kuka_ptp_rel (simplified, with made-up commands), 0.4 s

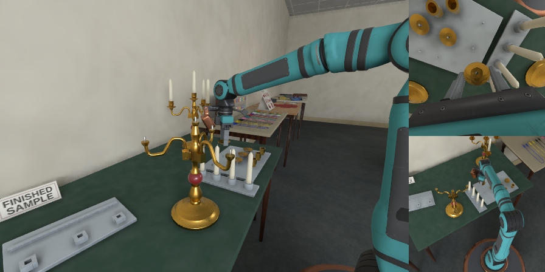R joints -5 1 105 0 74 -55, 657 51 155, 0 0 -100, -86 50 0, 55. Base. Camera 67 605 411, 77 -58 -28, -60 -80 1

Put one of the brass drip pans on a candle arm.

PTP_REL {A1 -6.77, A2 1.92, A3 -7.64, A4 -0.51, A5 6.08, A6 6.84}
GRIP(44.8)
